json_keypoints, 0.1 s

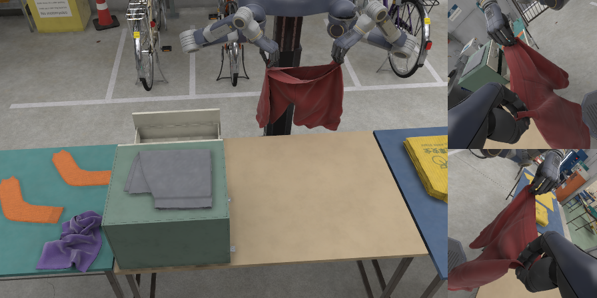R 313 -163 1212, 0 0 -100, 21 98 0, 0, tips 15 44 122, 20 58 125, 5 57 124, -13 53 121, -27 54 109. L 312 150 1213, 0 0 -100, -21 98 0, 0, tips 17 -44 121, 21 -59 125, 4 -58 125, -12 -53 122, -28 -55 109. Base. Camera 1793 -418 2181, -70 2 -71, 6 100 -2
{"right": {"points": [312.9, -162.4, 1331.6, 311.1, -172.7, 1211.6, 315.2, -153.1, 1211.6], "thumb": [14.9, 43.8, 122.0], "index": [20.5, 58.3, 125.5], "middle": [4.7, 56.8, 124.3], "ring": [-12.7, 52.9, 121.4], "little": [-27.1, 54.1, 109.4]}, "left": {"points": [312.4, 150.3, 1333.1, 310.1, 160.2, 1213.1, 314.4, 140.6, 1213.1], "thumb": [17.0, -44.4, 121.3], "index": [21.0, -59.1, 125.2], "middle": [4.1, -57.8, 125.2], "ring": [-12.4, -53.2, 121.9], "little": [-28.0, -54.8, 108.8]}, "base": [0.0, 0.0, 0.000]}

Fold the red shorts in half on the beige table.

{"right": {"points": [312.4, -162.6, 1330.0, 310.6, -172.9, 1210.0, 314.8, -153.3, 1209.9], "thumb": [17.3, 57.7, 115.9], "index": [20.8, 47.2, 121.1], "middle": [4.0, 53.4, 123.0], "ring": [-12.6, 52.3, 121.1], "little": [-27.1, 54.0, 109.4]}, "left": {"points": [312.1, 150.7, 1331.4, 309.8, 160.7, 1211.4, 314.2, 140.9, 1211.4], "thumb": [17.6, -56.2, 116.1], "index": [20.4, -48.0, 121.1], "middle": [4.4, -51.6, 122.2], "ring": [-12.4, -53.5, 121.8]}, "base": [-0.2, 0.0, 0.000]}
